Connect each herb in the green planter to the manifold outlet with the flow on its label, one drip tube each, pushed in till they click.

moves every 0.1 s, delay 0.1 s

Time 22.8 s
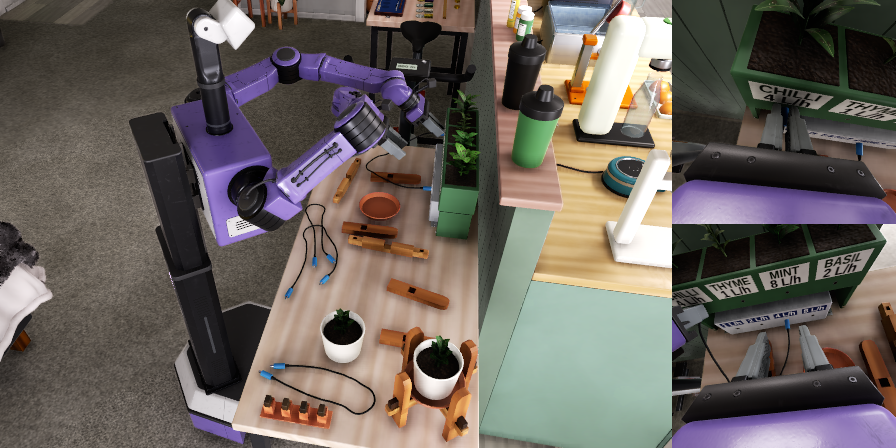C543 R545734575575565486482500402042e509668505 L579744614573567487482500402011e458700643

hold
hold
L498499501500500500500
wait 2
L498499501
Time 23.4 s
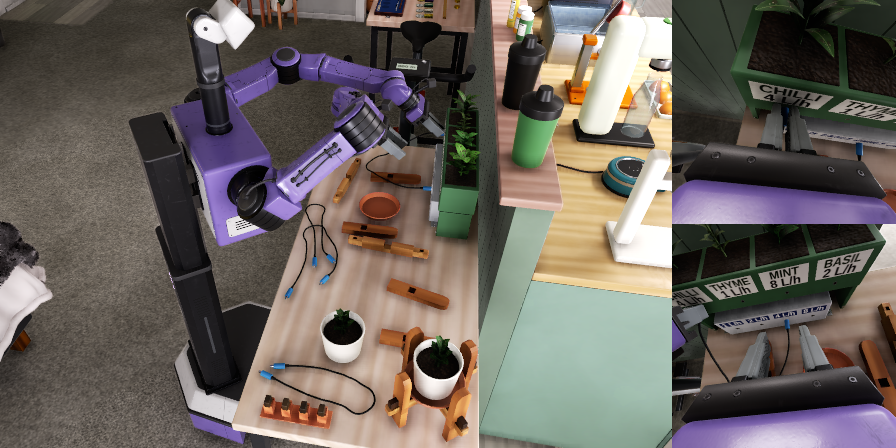C543 R545734575575564486482500402042e509668504 L579744614573567487482500402011e458701643

L499499500
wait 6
R499499500
L500499500500500500513
R495500501500501501500
R490501503501503502500 L499499500
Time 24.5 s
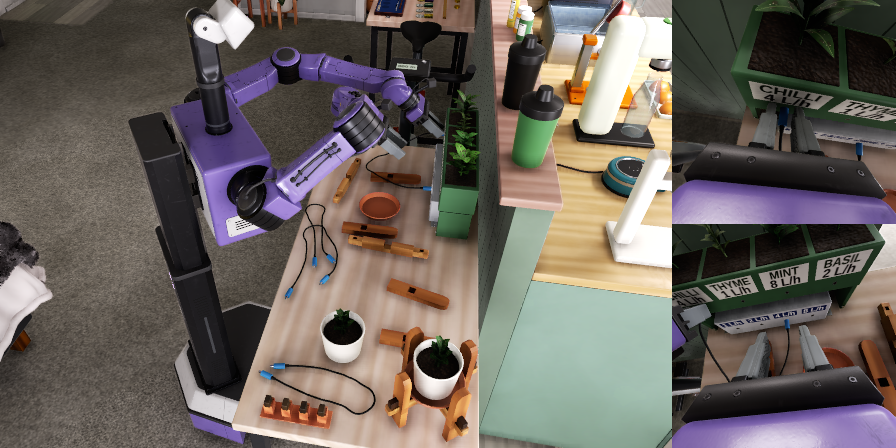C543 R544733575575565486482500402042e509667504 L579743614573567487482500402024e458700643

R482502506501505504500 L493496501500500501500
R475503510502507505500 L485490504
R467503512503509506500 L474479506
R460504515503511507500 L466471507500501501518
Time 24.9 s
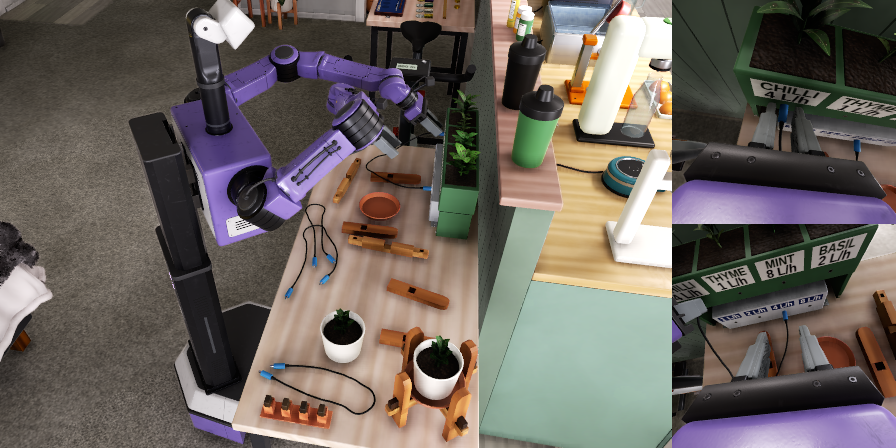C543 R538734577571568482475501403042e508668509 L575741615572568487482500402024e455698646

R456504516503512508500 L455472507500504501500
R454504516503512509500 L446480508500509500500
R454505516503512509500 L439491508500513500500
R455504516503512509500 L436498508500516500500
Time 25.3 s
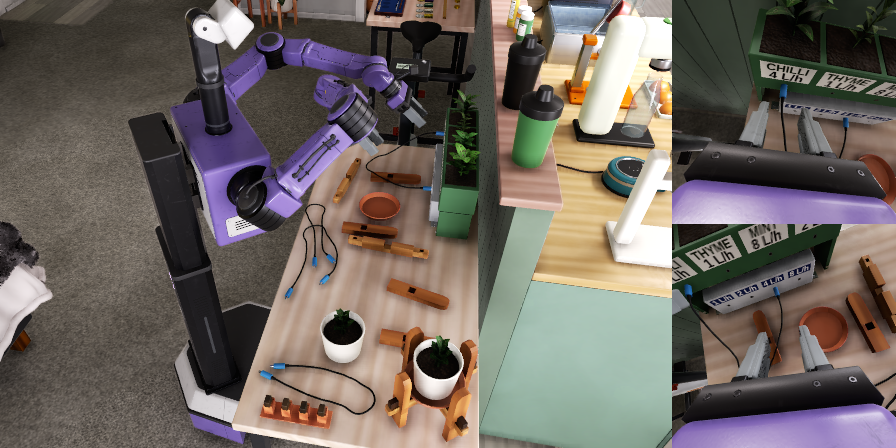C543 R523736582561575476462501407042e505669517 L560734618571568482475501403042e442693657

R459504515503511508500 L434502507500517501500
R464503513503510507500 L434504507500518501500
R472503510502507505500 L433504507500518501500
R480502507502505504500 L434505507500519500500
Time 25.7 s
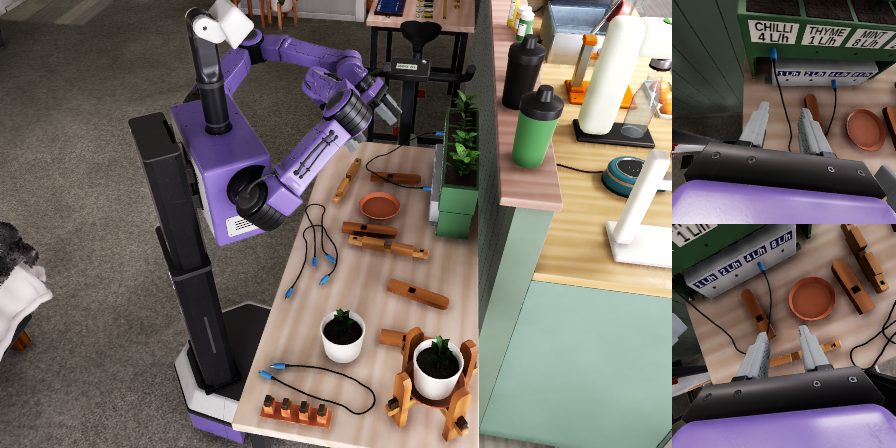C543 R511737587552581472452500412042e503671524 L538734620566568469458501409042e424696668

R488501504501503502500 L436505507500518500500
L440505506499517500500
L451504505499514501500
L464502503500510501500
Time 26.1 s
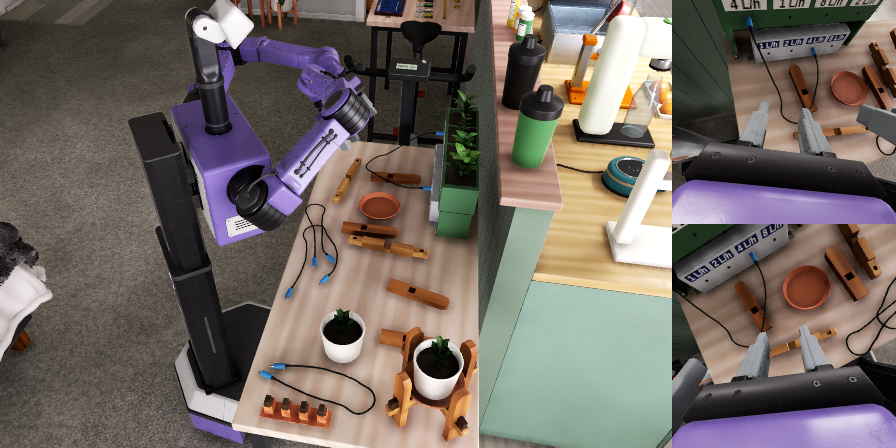C543 R508737588550582471449500414042e502671525 L519736622560568458442501419042e406701673

R500500500 L478501502500507501500
L488501501
hold
hold
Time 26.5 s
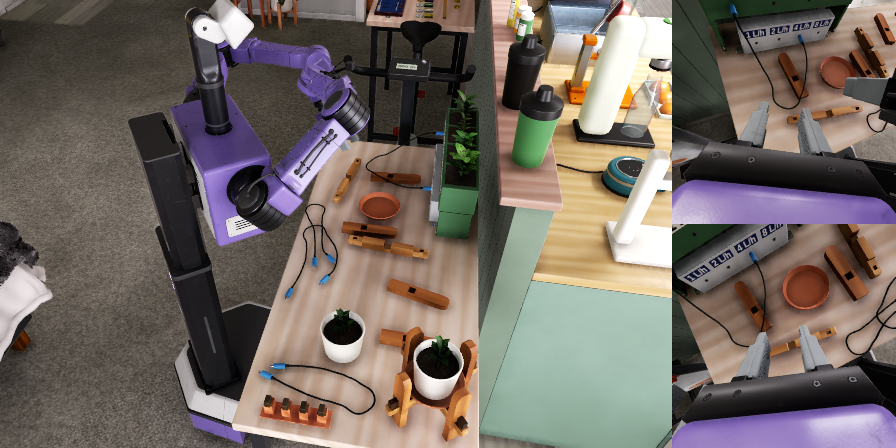C543 R508737588550582471449500414042e502671525 L513736623557568454437500422042e402703673

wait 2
B500500499
B500500492
B500500482
B500500471
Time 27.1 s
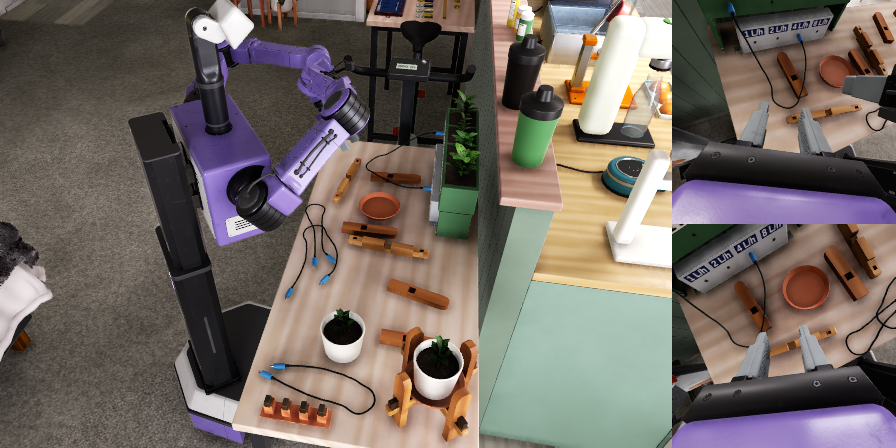C543 R508737587549582470448500414042e502671523 L514736622556568453436500423042e405703673

L502500498 B501500462
R501500498 B501500453
B501500445
B500500438
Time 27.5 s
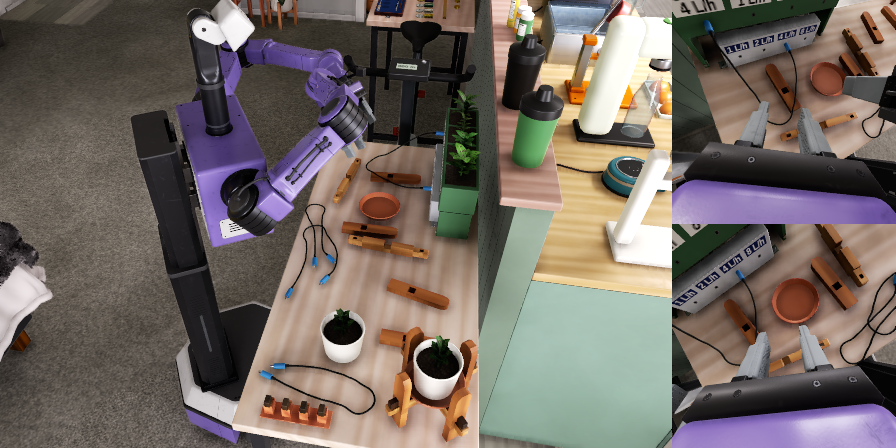C543 R514737574545582465438500421042e499671511 L524736608550568447427500432042e423703673

B501500432
L500499498 B501500427
R500500499 B502500423
B502500420
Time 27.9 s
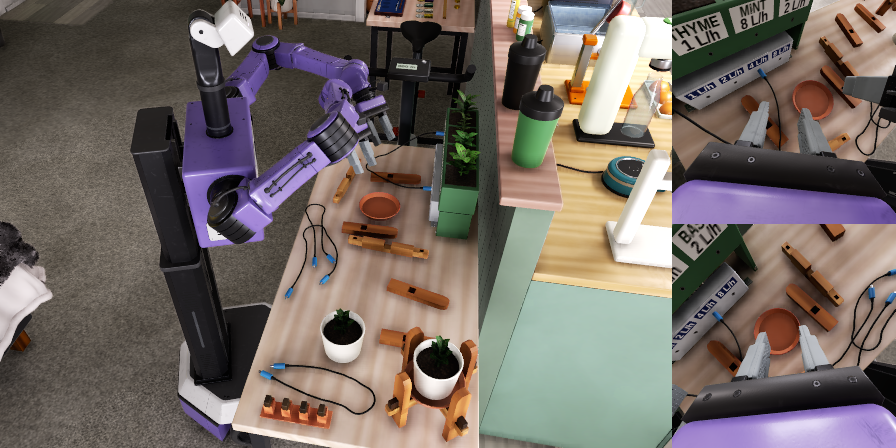C543 R519737552537582456423500436042e492671493 L536736583538568437414500448042e452703667

R500500499500501500500 B502500419
B501500418
B501500420
B502500423
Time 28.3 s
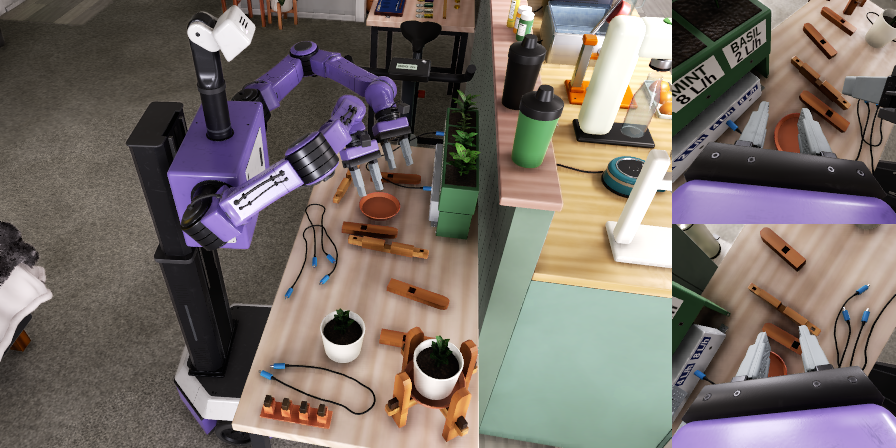C543 R519737525525582448410500457042e478671474 L543736551522568430404500470042e483703653

L499500500 B502500427
B502500431
B501500437
B501501444
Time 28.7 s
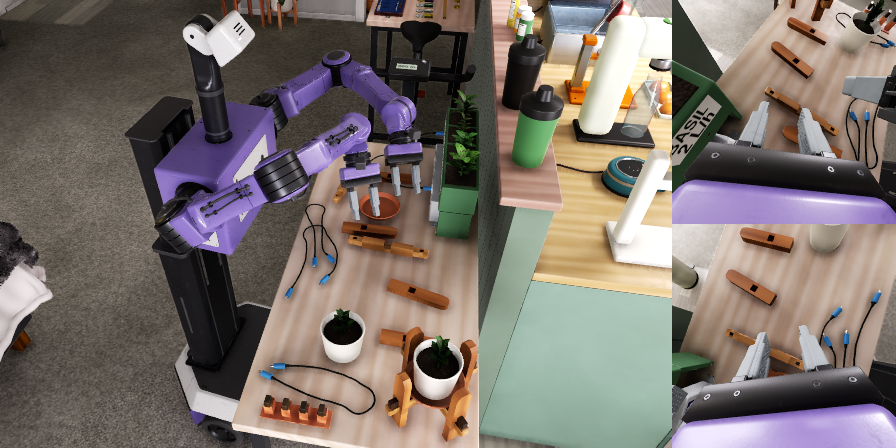C543 R514737502513582444403500477042e464671462 L544736523506568427400500492042e505703636

B501501453
R500500501 L500500502 B501501462
B501501471
B501501480
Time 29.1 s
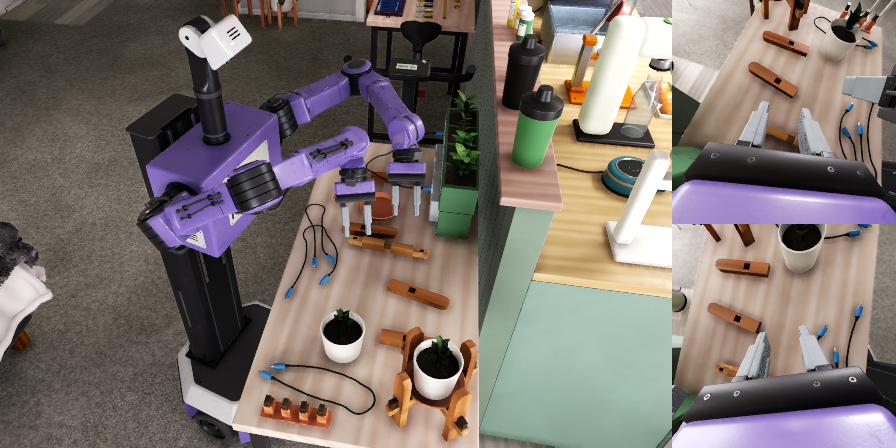C543 R509737489506582443400500491042e455671456 L540736505496568427400500505042e516703624

R500500501500499500500 B501501490
R500499502 L500499501 B497501491
B488501480
R499499500500500500500 B478501465
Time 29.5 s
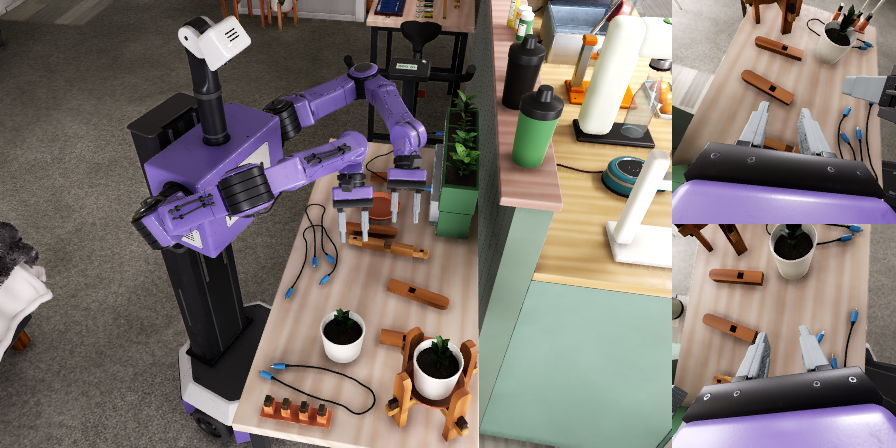C543 R506738485503582443400500495042e448671455 L538737500493568427400500510042e519703619

L496498499 B469502455
B464502449
B463502446
R500500501 L500500501 B466501451
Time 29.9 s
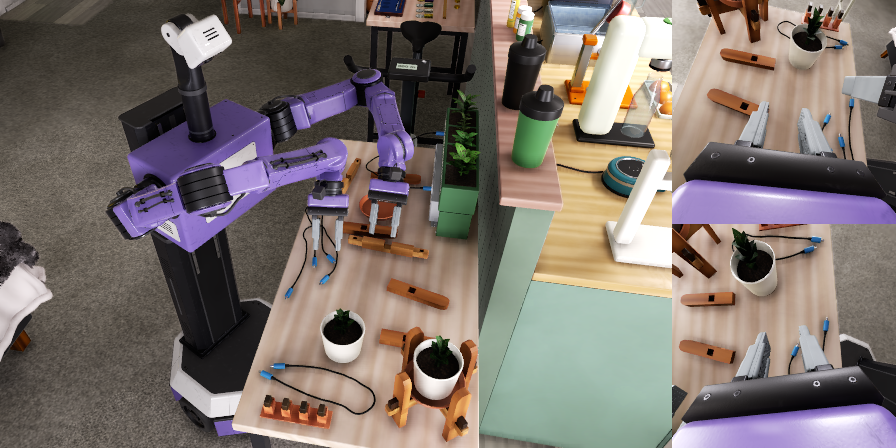C543 R484737478494582443401500511042e422671458 L518736487481568429403500526042e519703608

B472501461
B482500475
B493500491
R503501500 L503501500
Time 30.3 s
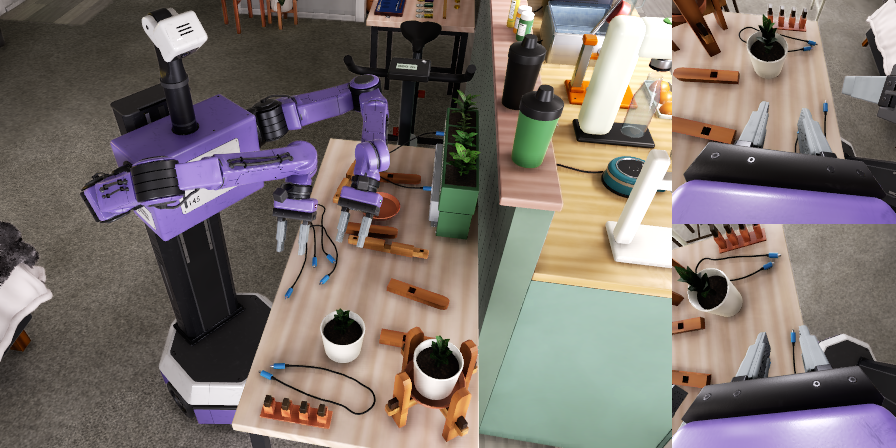C543 R468737476488582444402501522042e408671462 L503736482474568432407501537042e518703603

L504502500
hold
hold
hold
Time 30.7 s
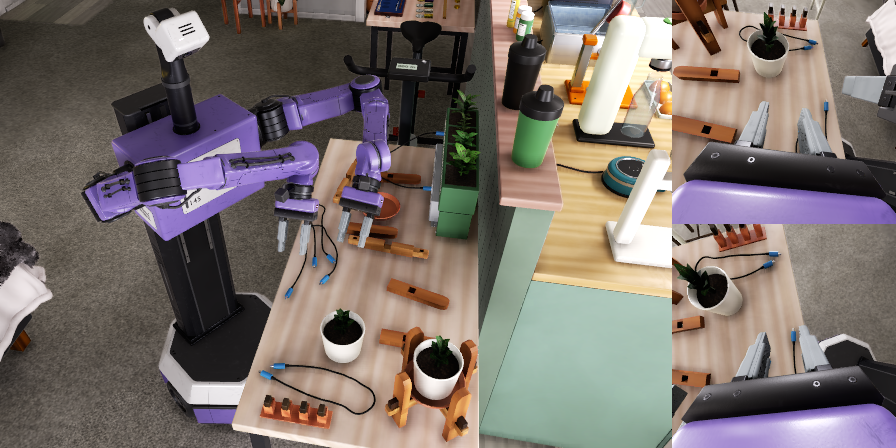C543 R469737477487582444402500522042e408671462 L504736482474568432407500536042e518703603

hold
hold
hold
hold
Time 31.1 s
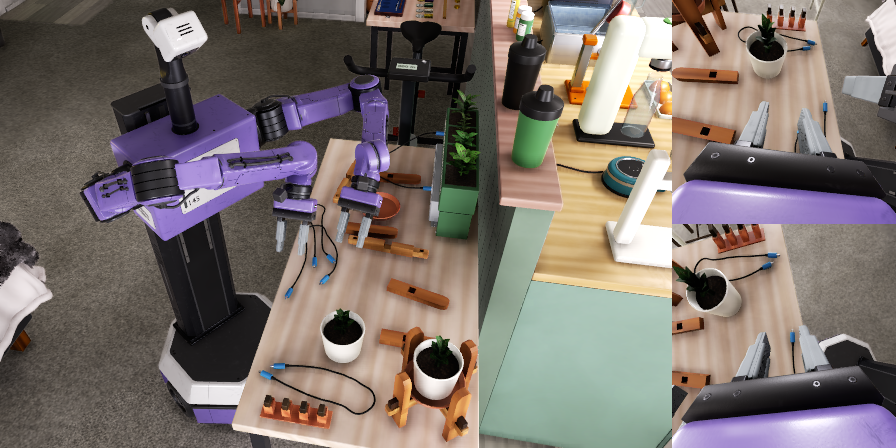C543 R469737476487582444402500522042e408671462 L504736482473568432407500536042e518703603

hold
R499506499498500500500 L499504501500502500500
R499513499496500501500 L499510502500505500500
R497524498493501502500 L498519503500509500500
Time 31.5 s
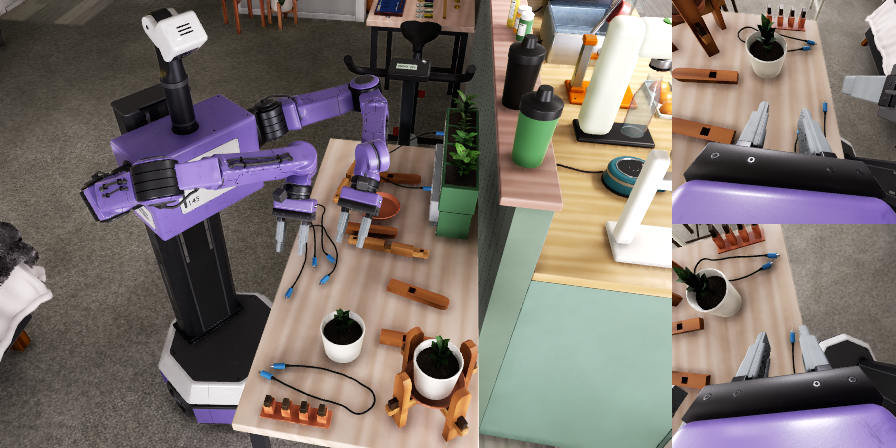C543 R469738476487581443402500522042e409672463 L504737482473568432407500538042e518703603

R496532497490501503500 L497525504500513500500
R495537497488501503500 L496529505500514500500
R495537496488501503500 L496529506500515500500
R496530497490501502500 L497524505500512500500
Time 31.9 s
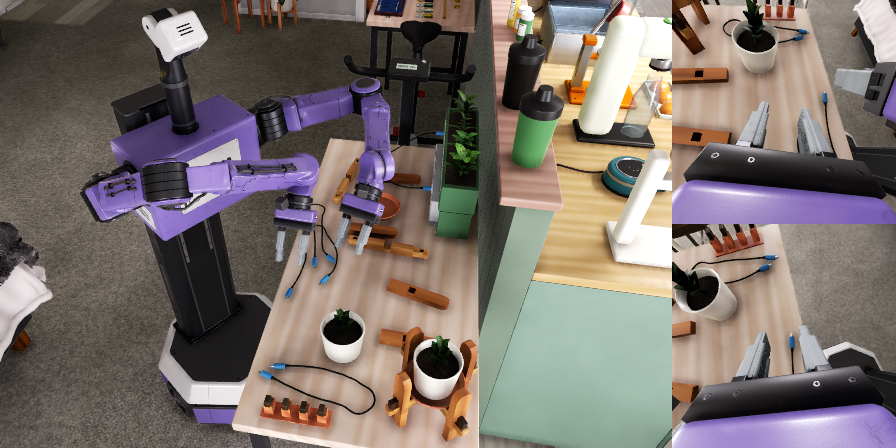C543 R468748475484574435403500523042e414676466 L503745483464568437413500550042e519706602

R497522498493501501500 L498517504500509500500
R498513499 L498510502
R499507499 L499505501500503500500
hold
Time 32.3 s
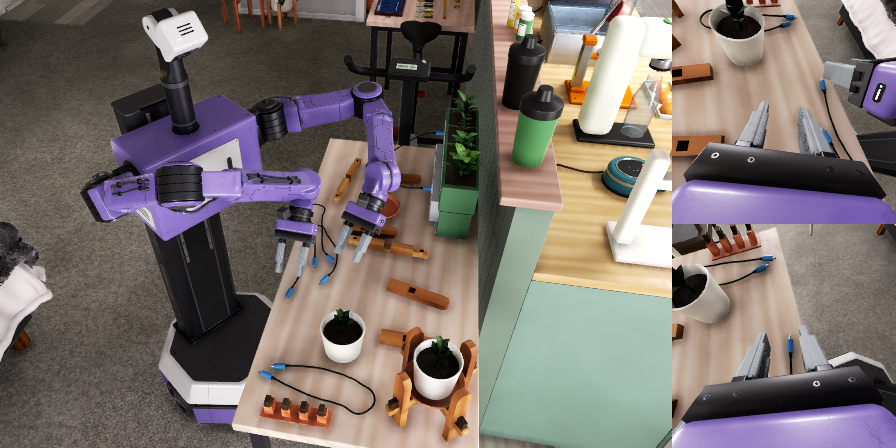C543 R467755474482569429403500524042e417679468 L502750484458568440419500558042e519707601

R500501500 L500501500
hold
hold
hold
R499509499500503501488
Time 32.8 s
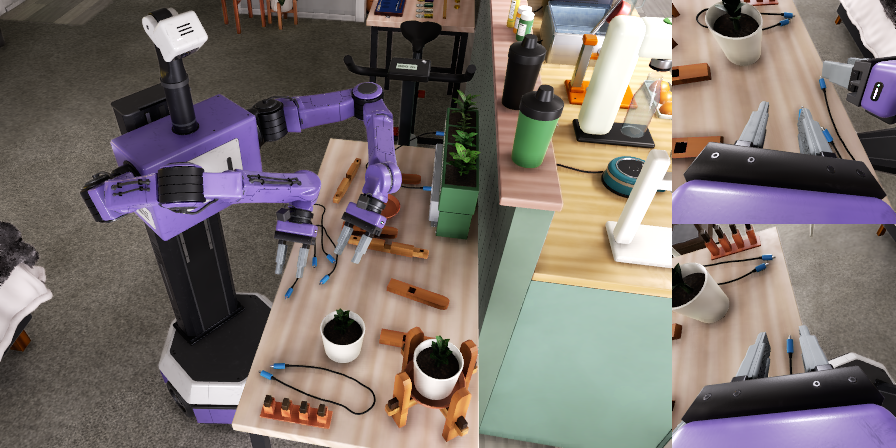C543 R467756474483569429403500524042e417679468 L502751484457568441419500559042e519708601

R498519498499505501500
R498531497499507501500
R498536497499507500500
R498534498500505500500
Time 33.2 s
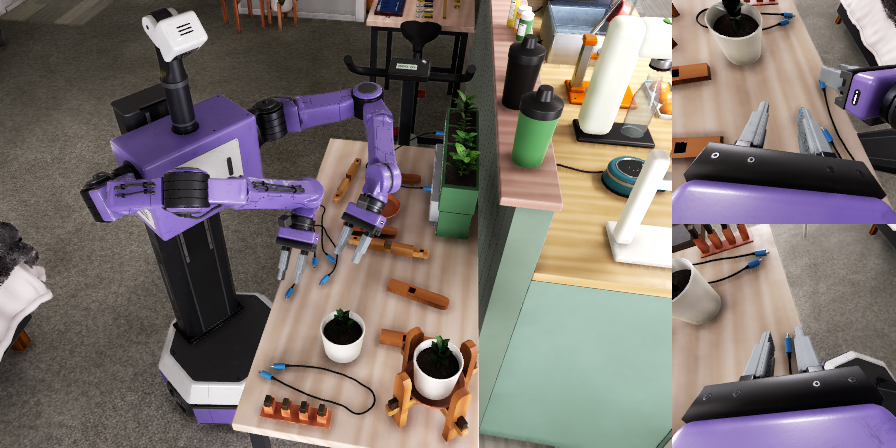C543 R466764474477568430405500531030e420685468 L502751484457568441419500559042e519708601

R498527499500503500500
R499516500
hold
hold
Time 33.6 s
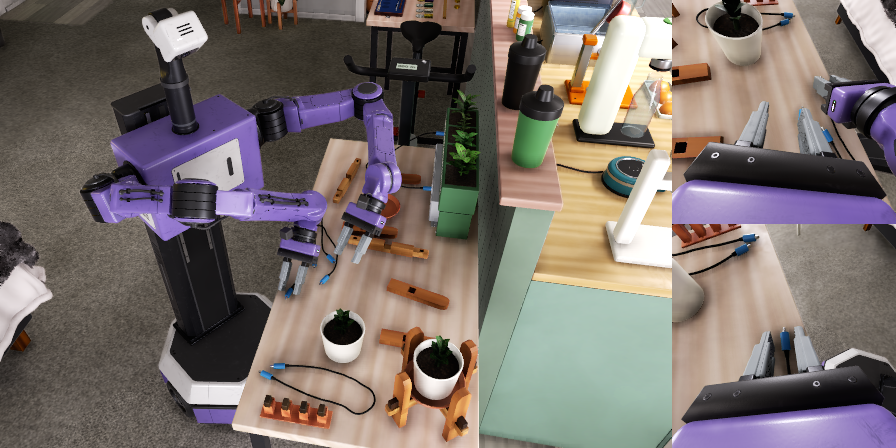C543 R466771473475568431406500533030e422690468 L502751484457568441419500559042e519708601

hold
R500500500500500500470
hold
hold
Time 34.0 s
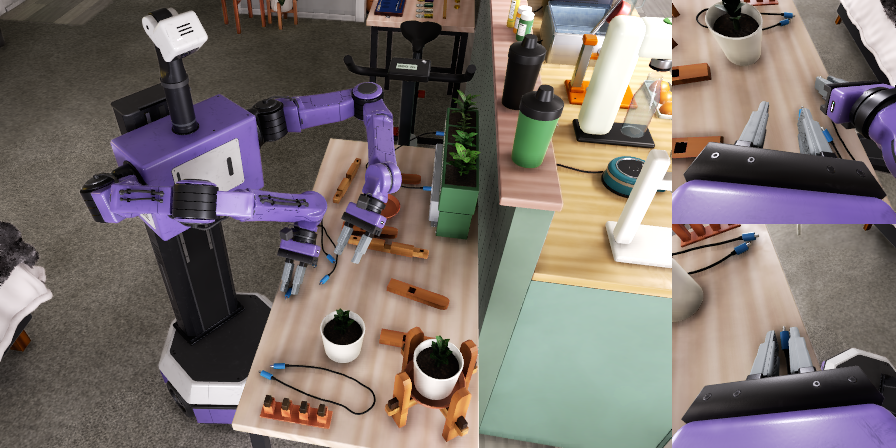C543 R466771473475568431406500533011e422690468 L502751484457568441419500559042e519708601

hold
R500498500
R500490500
R499480500
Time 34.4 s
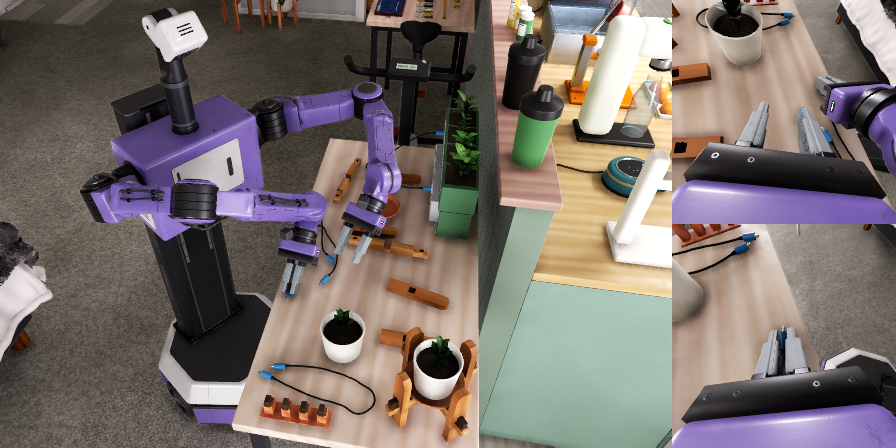C543 R466770473475568431406500533011e422690468 L502751484457568441419500559042e519708601

R497466501
R493456503 L498500500
R487446505 L493502500500497500500
R480441507 L485505501500494500500
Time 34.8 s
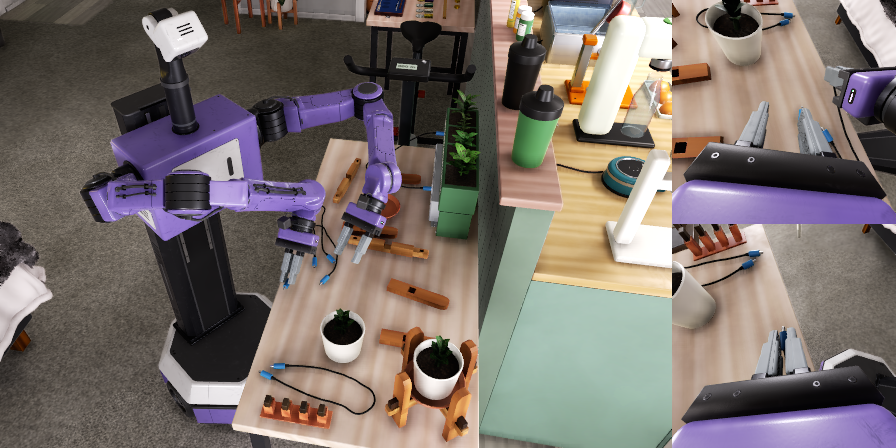C543 R464757474476568431406500533011e418681468 L502751484458568440419500558042e519708601

R476439509 L476509502501489500500
R475442510 L469512502500486500500
R479452508 L470511502500487500500
R484465506 L476508501500490500500
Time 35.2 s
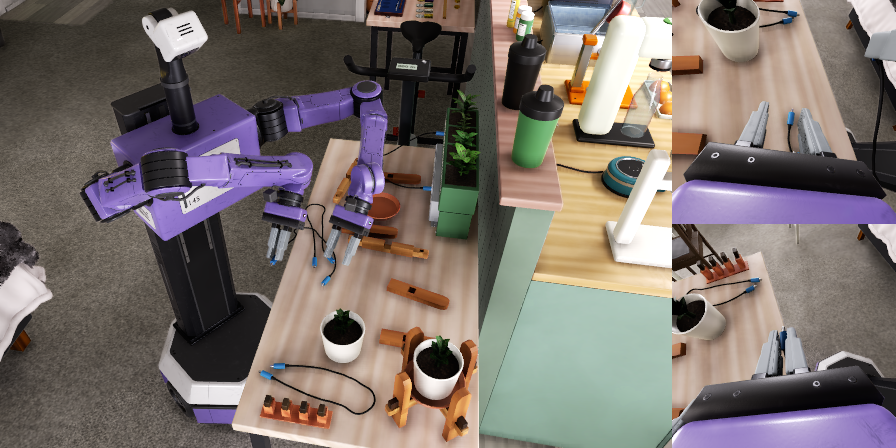C543 R457739477476568431406500533011e409668468 L493755485466569436412500547042e519707603

R490479503 L485505501500494501500
R495489501 L492503500500496501500
hold
hold
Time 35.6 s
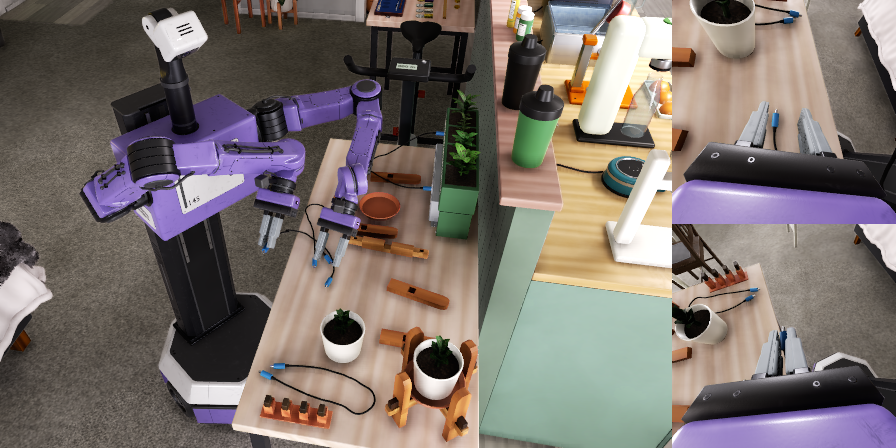C543 R454733478475568431406500533011e406664469 L489756485469568434409500542042e518707604

hold
R500500500
hold
hold
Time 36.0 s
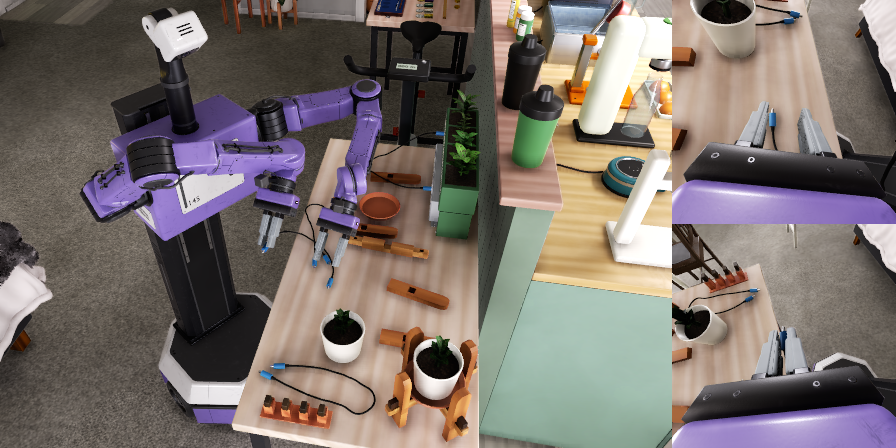C543 R454733478475568431406500533011e406664469 L489756485469568434409500541042e518707604

hold
hold
hold
L501506498500498500488
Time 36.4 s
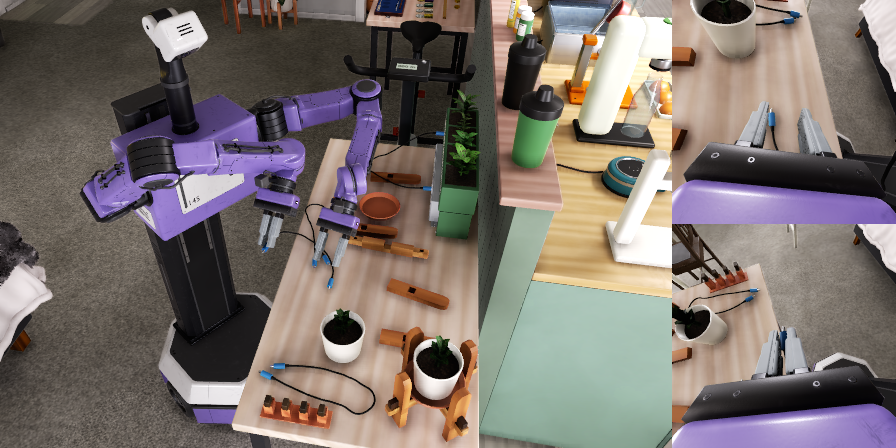C543 R454733478475568431406500533011e406664469 L489756485469568434409500541042e518707604

L502512497500495499500
L504521494500491499500
L504526493500489499500
L504528493500490500500
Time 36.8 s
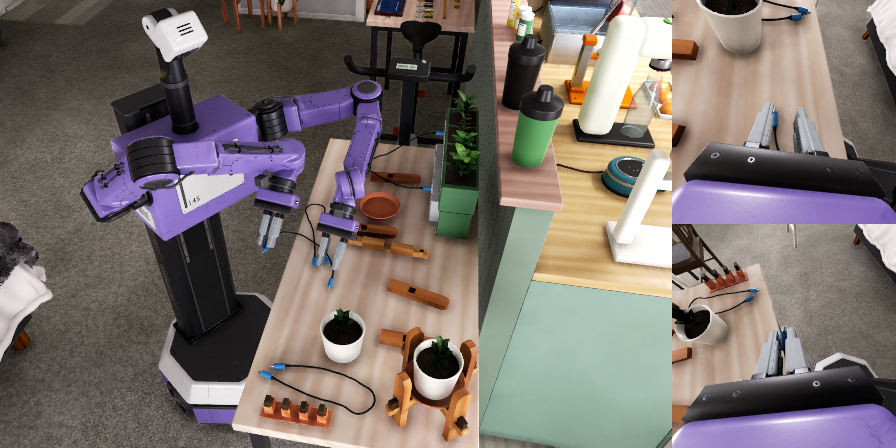C543 R454733478475568431406500533011e406664469 L491761483475569431406500534030e519708602

L502527495500493500500
L501523498
L500519500
L500513500
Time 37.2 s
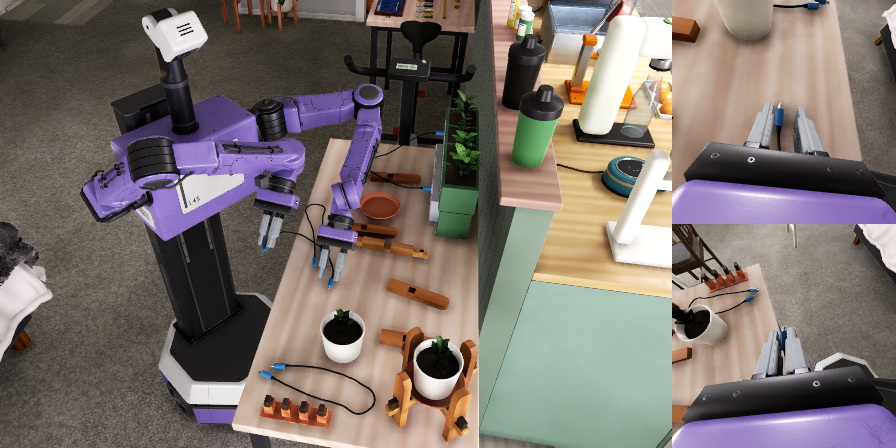C543 R454733478475568431406500533011e406664469 L491769482479569430404500528030e520710600

hold
hold
hold
L500500500500500500470
hold
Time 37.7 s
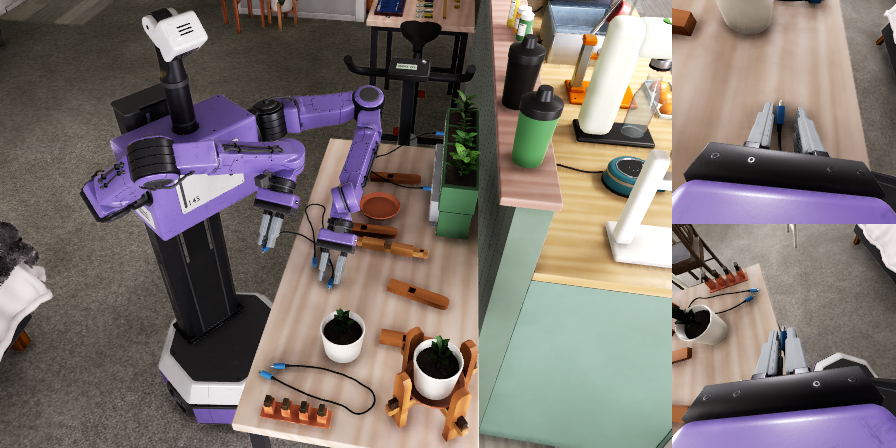C543 R454733478475568431406500533011e406664469 L491771482480568430404500528030e520710599

hold
hold
R500498500 L500499500
R502491497500497500500 L500491500
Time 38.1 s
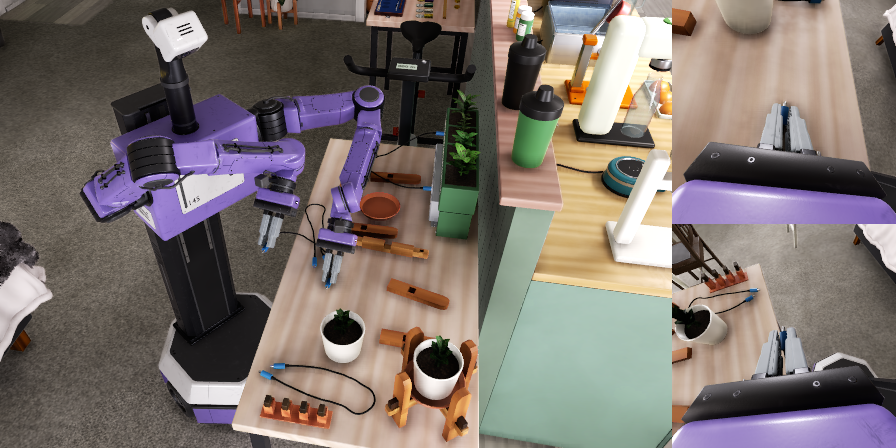C543 R454733478475568431406500533011e406664469 L491771482479568430404500528011e520710599

R504481494500494500500 L501480499500499500500
R509466488500489500500 L506464496500494500500
R513456481500485500500 L511452492500489500500
R520455472500481500500 L517444488500483500500
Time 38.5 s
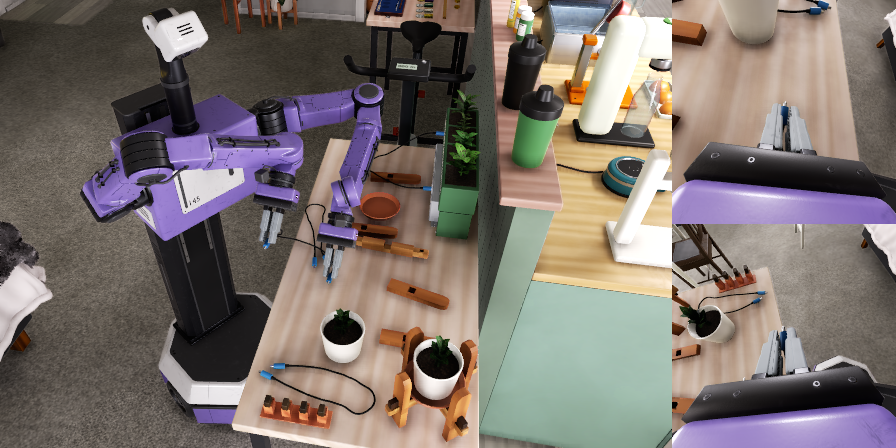C543 R457725475482568429403499524011e401660469 L493762481483568429403500523011e519707601

R525461464500478500500 L521442486500479500500
R530471457500476499500 L524443484499477500500
R533479453500475499500 L526447484499476500500
R535486450500475499500 L526451484499475500500e500482484
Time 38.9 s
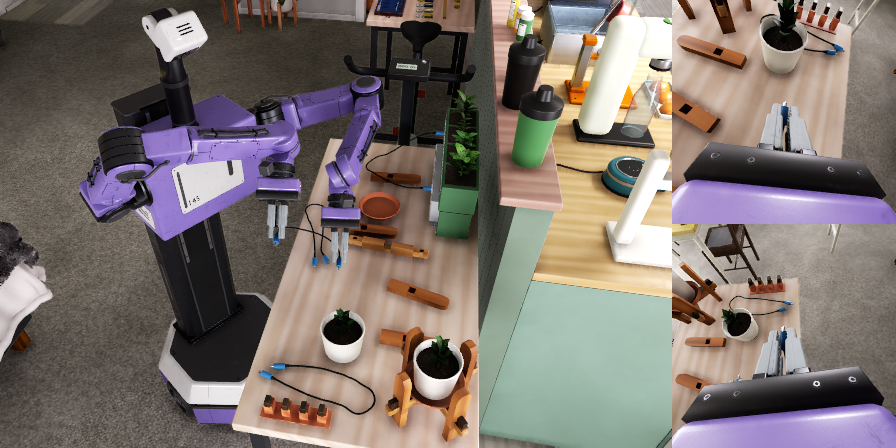C543 R466714462501568427400500498011e393658464 L500743477500568427400500499011e519700598

R536490449500476500500 L526456484500475499500
R537492448500476500500 L527461484500475499500
R537494448500476499500 L527465484500476500500
R536494450500476499500 L526469485500476500500
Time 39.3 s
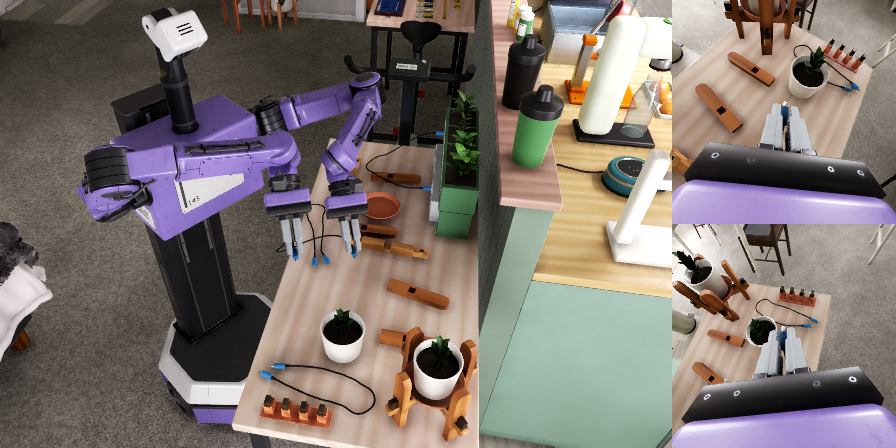C543 R478711446520569430404499472011e389662454 L509730472521568430404500472011e519694591

R533495453500477499500 L523472486500478500500
R527496462500481499500 L519478489500482499500
R520497472500486499500 L514484493500487499500
R512499484 L509490496499492499500
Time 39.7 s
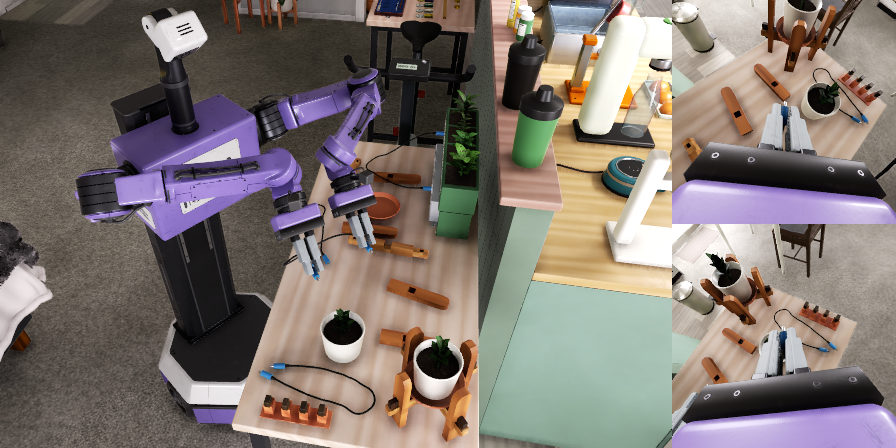C543 R488709432535569437413500451011e387669447 L516722468535568436412500452011e517688584

R506499493
hold
hold
R500500500
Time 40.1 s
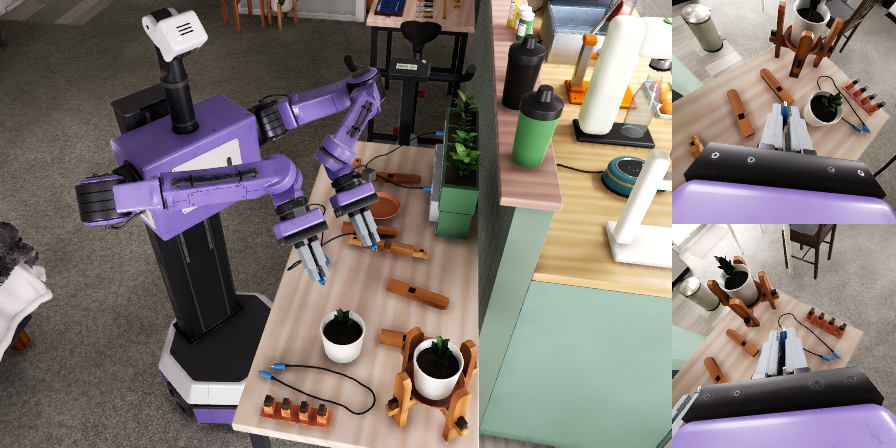C543 R489709431538568438414500448011e387670446 L517721467538568437414500449011e517687583

hold
hold
hold
B500500502
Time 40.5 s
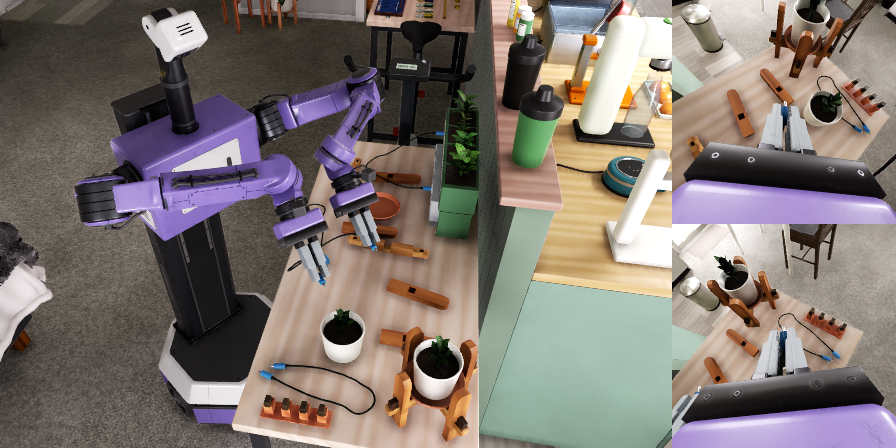C543 R489709430538569438414500449011e387670446 L517721467538568437414500449011e517687583

B500500508
B500500518
B500500530
R501500502 L501500502 B500500541
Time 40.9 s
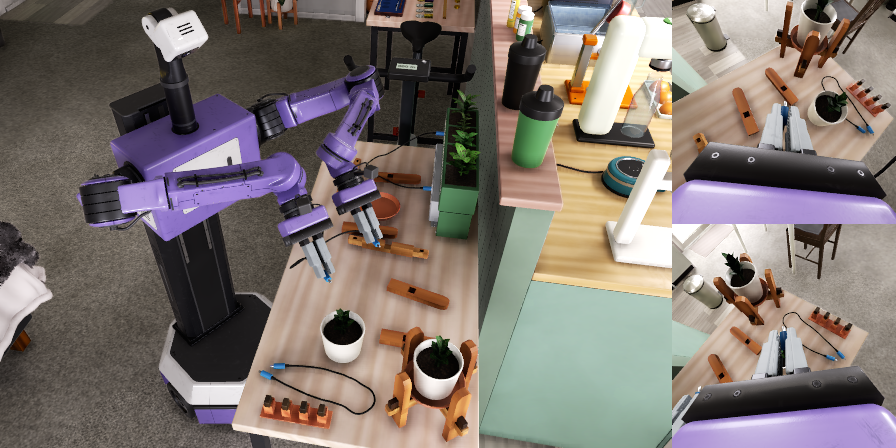C543 R495709435541569440417501444011e392670446 L521721473541568439417501445011e515687589

R502500502 B500500551
B500500559
L500499502 B500500566
R500499501500499500500 L500499502500499500500 B500500571
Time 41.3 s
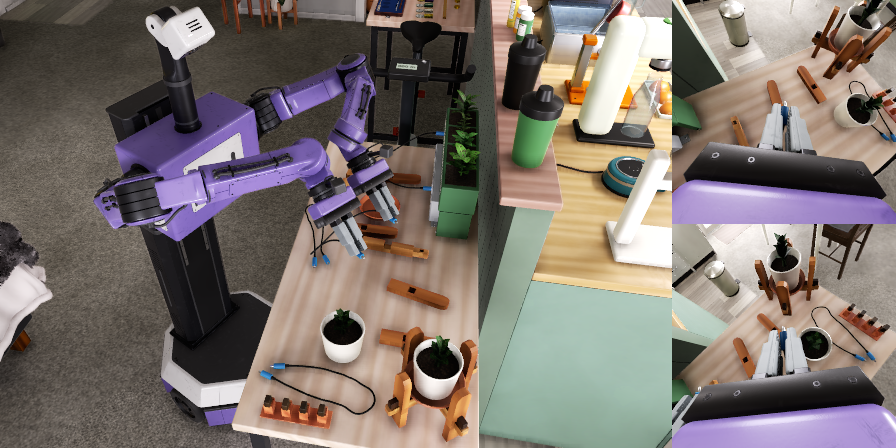C543 R514709455550569447428500431011e411670447 L533721497551568447427500431011e508687610

B500500575
R500499502 B500500578
B500500580
B500500580
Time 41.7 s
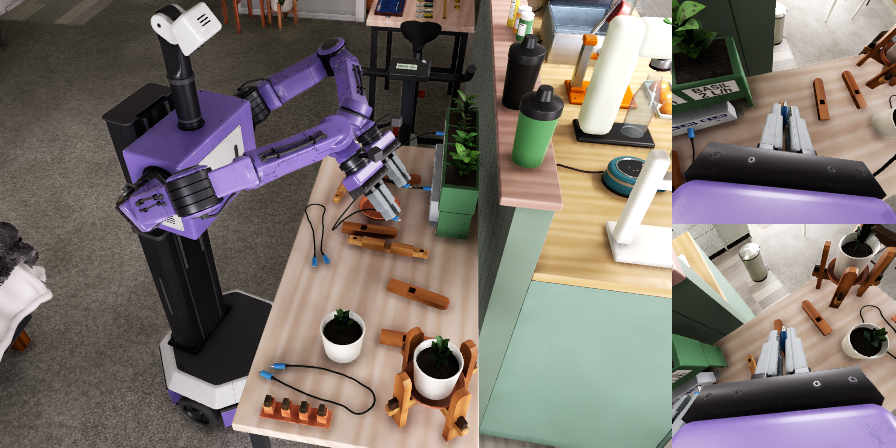C543 R534709486561569461446500416011e435670454 L542721531562568460446500416011e491687635

B500500578
B500500574
B500500568
B500500562
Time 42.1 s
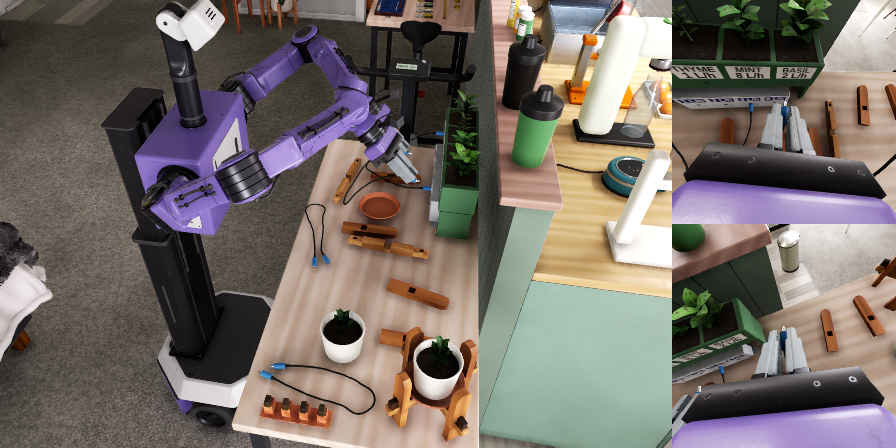C543 R545709519569569476466500406011e456670466 L543721565569568475466500406011e471687655

R499500498 L500500499 B500500554
B500500545
L500500498 B500500535
R500500498 B500500525
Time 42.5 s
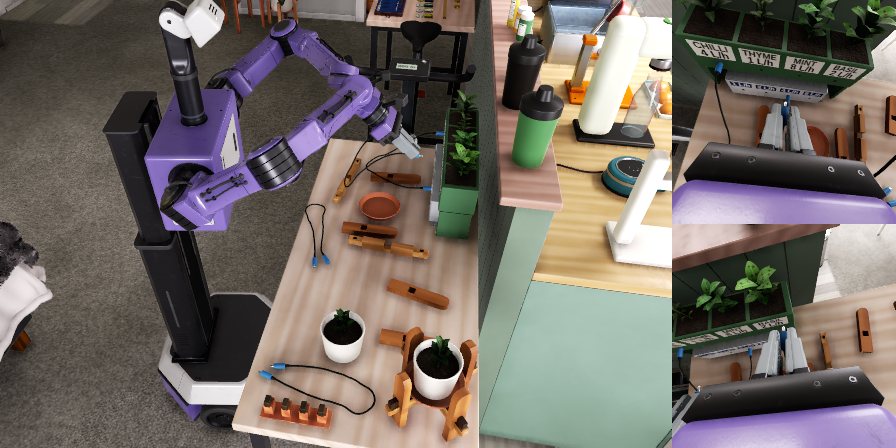C543 R548709541571569485480500402011e467670476 L540721586572568485479500402011e456687665

B500500514
R500500497 L500500498
R500500498
hold
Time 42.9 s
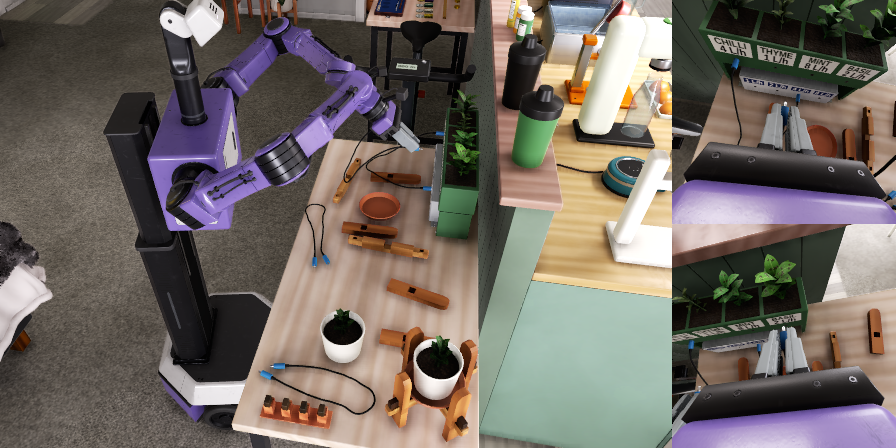C543 R549709544572569487482500402011e469670477 L539721589572568487482500402011e453687666

hold
hold
R501506501 L504508501
R503514500 L509518500
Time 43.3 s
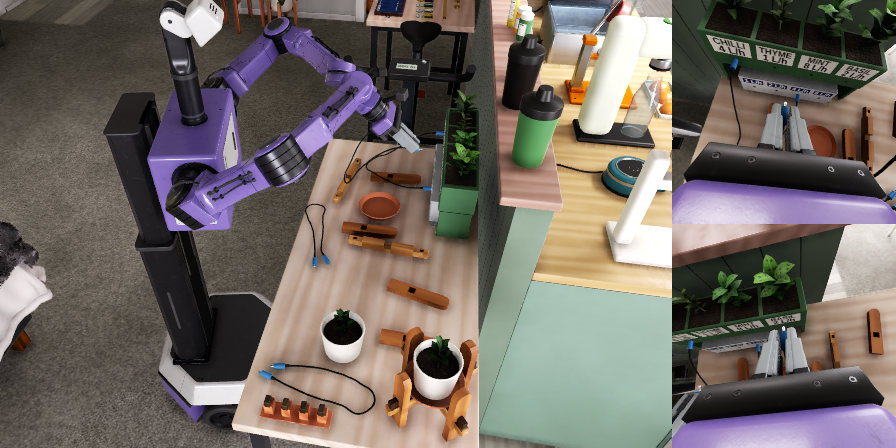C543 R549709544572569487482500402011e469670477 L540722589572568487482500402011e453687666

R507527500 L518532500
R510537500 L525544501
R512545500 L530553502
R513550500 L531558502
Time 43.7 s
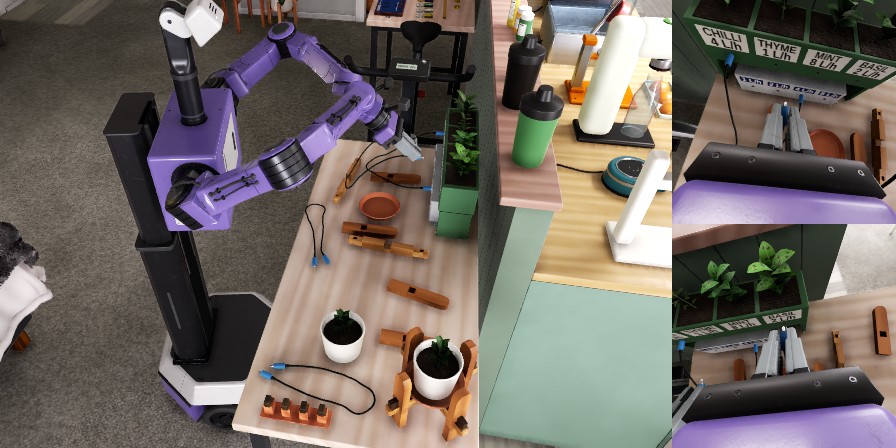C543 R551719544572569487482500402011e472674478 L547734590572568487482500402011e457692664

R514551500 L531560501
R515550499 L531559500
R517546498500500499500 L529556499500500500500
R518540498 L528551498
